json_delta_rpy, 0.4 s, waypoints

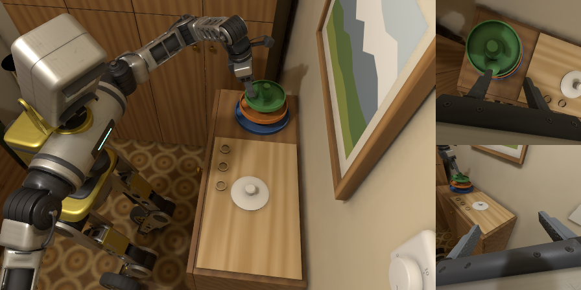R 352 -382 286, 66 71 -25, 73 -53 42, 110. L 440 333 182, 31 7 -95, 23 -97 0, 60. Base. Camera 522 -406 881, -14 57 -81, 97 26 1

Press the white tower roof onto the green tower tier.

{"right": {"position": {"x": 0.2, "y": -0.1, "z": -0.1}}, "left": {"position": {"x": 22.5, "y": -146.7, "z": -15.9}, "rotation": {"roll": 0.4, "pitch": -1.0, "yaw": -18.0}}, "base": {"forward": 0.1, "left": 0.0, "turn_left": 0.0}}
